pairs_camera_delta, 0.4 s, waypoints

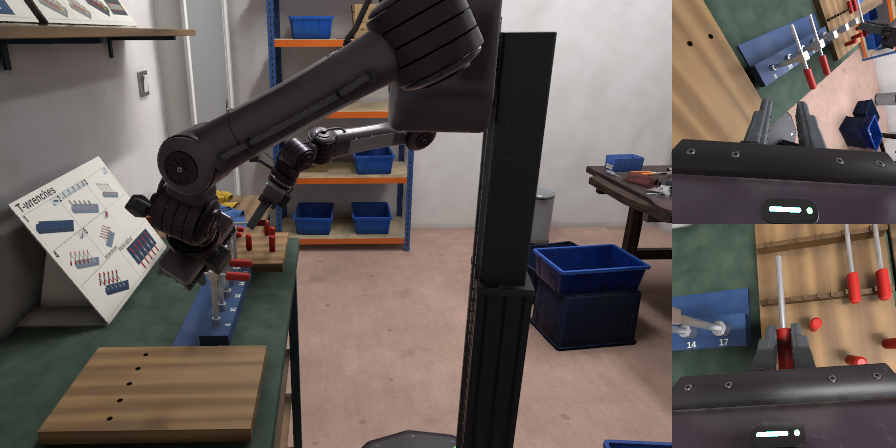R -211 -3 1342, -57 79 22, -1 -28 96, 14. L -204 71 836, -10 41 91, 51 -76 40, 27. Base. Camera 568, -1 -94 -34

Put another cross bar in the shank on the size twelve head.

R: position x=+100 y=+15 z=-130 rotation rx=-5.3 ry=+0.1 rz=+0.1 grip=-14 | L: position x=+0 y=+0 z=+0 rotation rx=-0.1 ry=+0.0 rz=+0.0 | base forward=+0 left=+0 turn_left=+0.0
